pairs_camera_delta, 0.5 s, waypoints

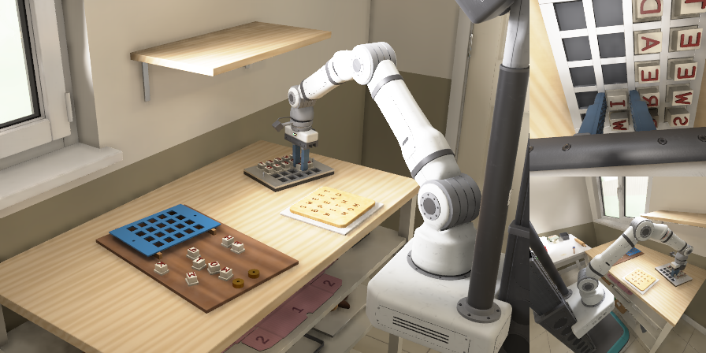R 113 -37 2094, 0 92 40, -58 -32 75, 29. Base. Camera 834, 0 -92 -40

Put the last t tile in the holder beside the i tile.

position x=-13 y=-15 z=-38 rotation rx=+0.0 ry=+3.0 rz=+1.3
